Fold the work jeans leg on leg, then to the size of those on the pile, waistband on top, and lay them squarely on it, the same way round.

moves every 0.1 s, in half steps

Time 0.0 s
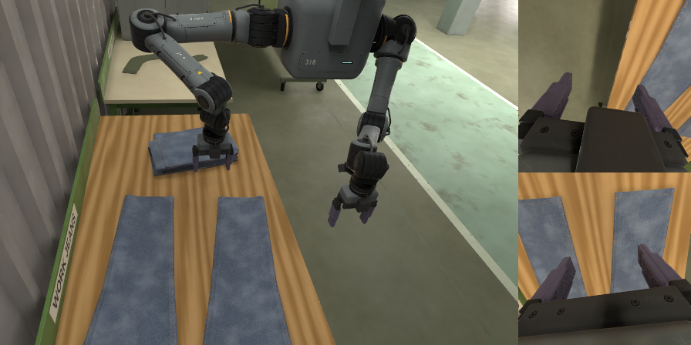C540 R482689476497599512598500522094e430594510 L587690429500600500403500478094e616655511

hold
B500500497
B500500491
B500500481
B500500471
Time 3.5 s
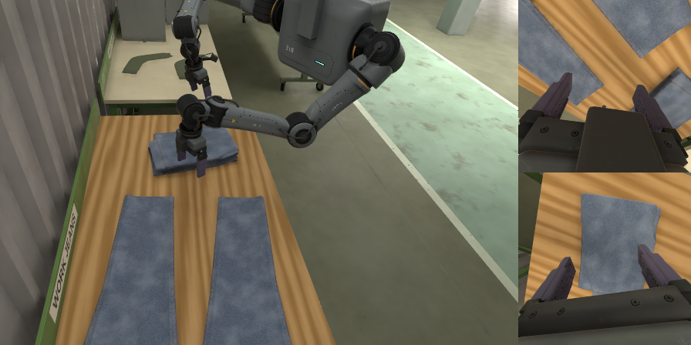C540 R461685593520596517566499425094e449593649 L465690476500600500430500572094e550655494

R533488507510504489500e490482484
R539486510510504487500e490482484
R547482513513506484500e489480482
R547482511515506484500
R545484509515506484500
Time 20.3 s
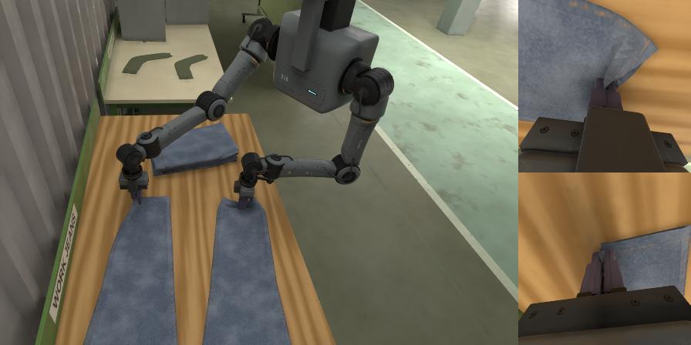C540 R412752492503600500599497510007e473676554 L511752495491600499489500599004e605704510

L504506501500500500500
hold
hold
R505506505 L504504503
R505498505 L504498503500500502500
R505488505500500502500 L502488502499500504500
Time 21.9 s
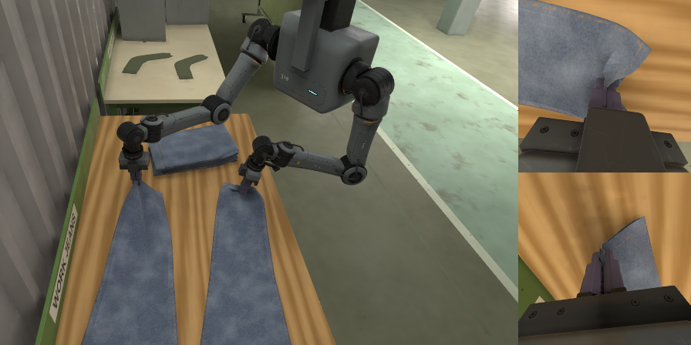C540 R412731497500600500599500510007e477683560 L509734500474596497490500599004e611703510

R497466518 L495472518501500510500
R498470516 L496474516499500508500
R498474516 L496478514499500508500
R496478512 L496482512
R499488508 L499490508501500504500
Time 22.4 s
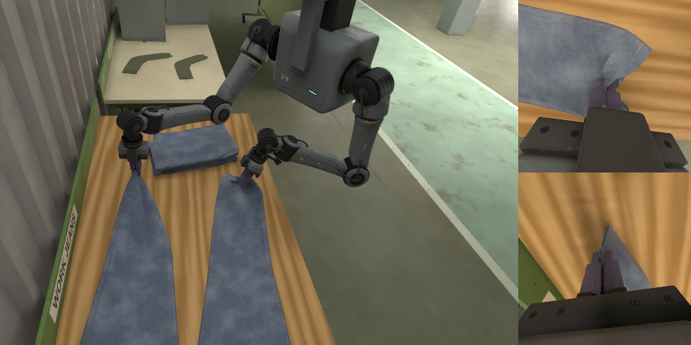C540 R411724501500600500599500510007e478684561 L508728503467594496489500599004e613703507

hold
L500500502
hold
hold
hold
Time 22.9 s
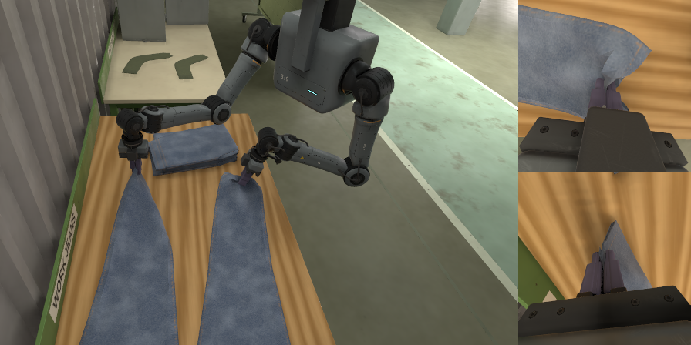C540 R411723502500600500599500510007e478684561 L508727504466594496489500599004e613703507

hold
L498500502
L498500502
hold
hold
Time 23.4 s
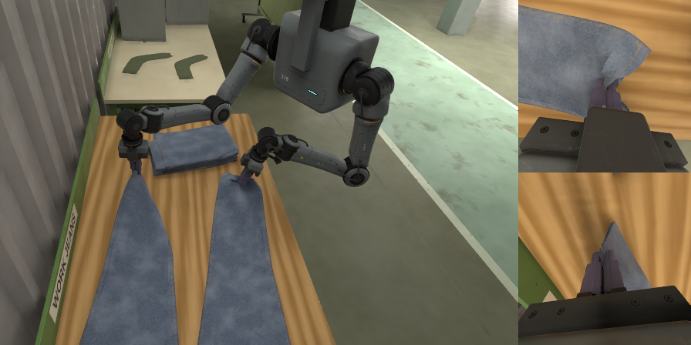C540 R411723502500600500599500510007e478684561 L508727504466594496489500599004e613703507

hold
hold
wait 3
R498490502499500506500 L499498506
R496478501498500512500 L499498510
R495472503498500516500 L498498514500502502500
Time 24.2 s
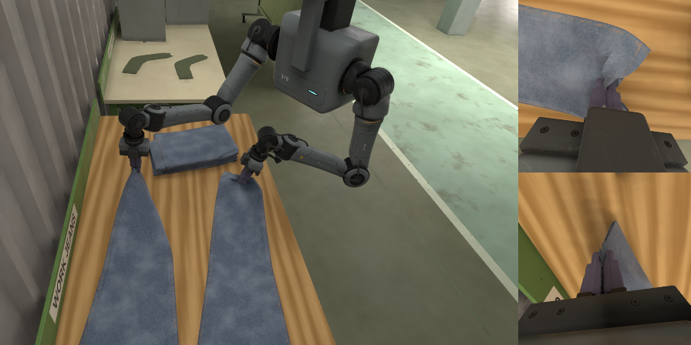C540 R411720502494600499599506510007e478685563 L508727505466594496489500599004e613703506

R495468505497500518500 L498496516499502504500
R495466505497500518500 L498494516
R493466503499500518500 L498496514500500502500
R493468503500500516500 L496496514
R495476503498500514500 L496496512501500504500
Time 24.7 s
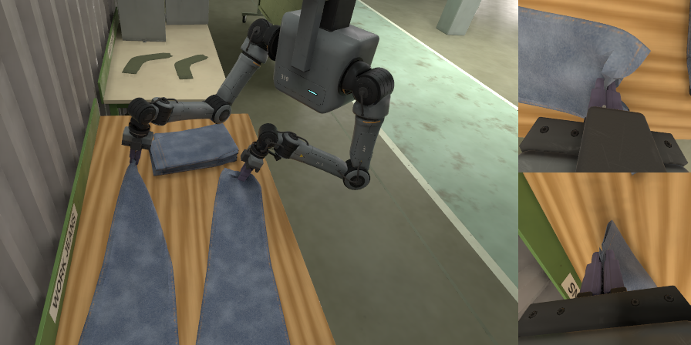C540 R410712502479598498597521510007e478687568 L507726509464593496490500599004e613703503

R498488502
L501500504500500500500
hold
hold
R500498502
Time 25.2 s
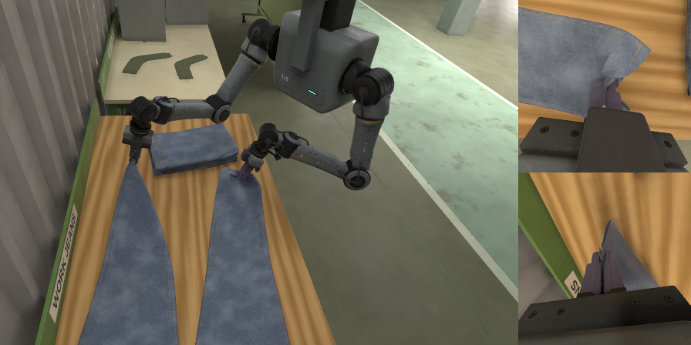C540 R409710503476597497597524510007e477688569 L507726509463593496490500599004e613703502

hold
hold
hold
B499499499
B496495500
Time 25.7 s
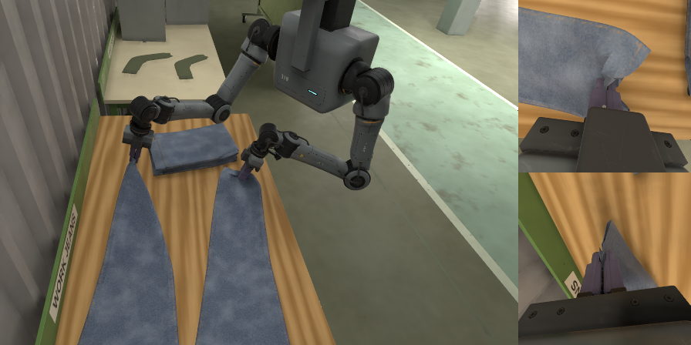C540 R409710503476597497597524510007e477688570 L507726509463593496490500599004e613703502

B490488500
B484481500
B479474500
B474468501
B469462501
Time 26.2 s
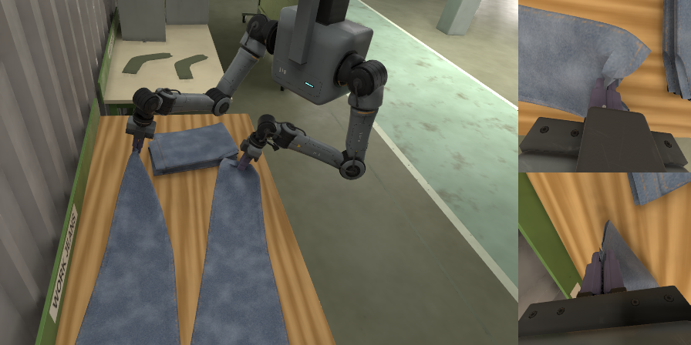C540 R408710520476597497597524510007e476688584 L506726526463593496489500599004e612703517

B465458501
B462454501
B460451501
B458449501
B457448501
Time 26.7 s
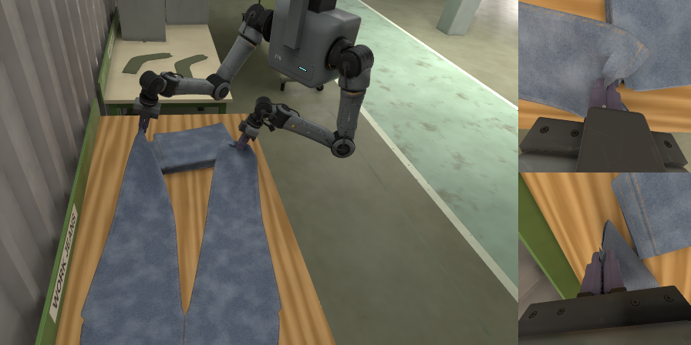C540 R405710550476597497596524511007e473688617 L503726557463593496489500599004e609703551

B456447501
B457448501
B459450501
B461452501
B463455501
